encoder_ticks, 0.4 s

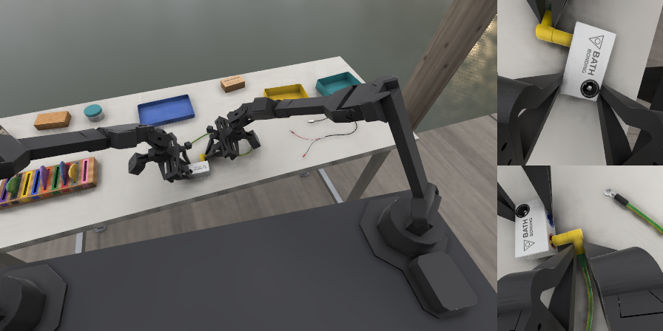R joints 43 38 83 48 40 98, 413 -2 854, -1 65 -76, 100 4 2, 9. L joints 49 26 95 18 42 130, 361 65 856, 4 -36 -93, -100 -5 -2, 40. Camera -134 -15 1499, 59 -12 -80, -20 -98 0
2542,2476,2990,2592,2505,3163,9,2601,2347,3131,2251,2529,3525,40

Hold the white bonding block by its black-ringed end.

2544,2473,2994,2592,2504,3164,5,2601,2347,3131,2251,2529,3525,35
